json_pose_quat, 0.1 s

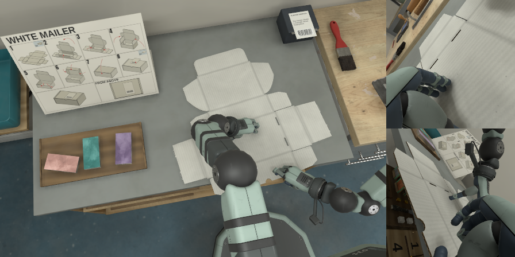R 343 -30 31, 30 22 -93, 75 55 37, 21, tips 13 16 90, 14 63 91, 5 37 63, -9 34 56. L 523 32 12, 1 -4 -100, -3 100 -4, 81, tips 13 11 103, 18 -89 104, 4 -89 105, -11 -90 102. Base. Camera 289 283 1006, 30 -9 -95, -30 -95 -1
{"right": {"position": [0.343, -0.030, 0.031], "rotation": [0.086, 0.445, 0.875, 0.168], "gripper": 0.021, "thumb": [0.013, 0.016, 0.090], "index": [0.014, 0.063, 0.091], "middle": [0.005, 0.037, 0.063], "ring": [-0.009, 0.034, 0.056]}, "left": {"position": [0.523, 0.032, 0.012], "rotation": [0.004, -0.017, 1.000, -0.020], "gripper": 0.081, "thumb": [0.013, 0.011, 0.103], "index": [0.018, -0.089, 0.104], "middle": [0.004, -0.089, 0.105], "ring": [-0.011, -0.090, 0.102]}, "base": [0.000, 0.000, 0.000]}

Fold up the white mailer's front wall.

{"right": {"position": [0.345, -0.030, 0.030], "rotation": [0.085, 0.446, 0.875, 0.168], "middle": [0.005, 0.036, 0.063]}, "left": {"position": [0.521, 0.034, 0.000], "rotation": [-0.003, -0.020, 1.000, -0.008], "thumb": [0.013, 0.009, 0.104], "middle": [0.002, -0.091, 0.106]}}
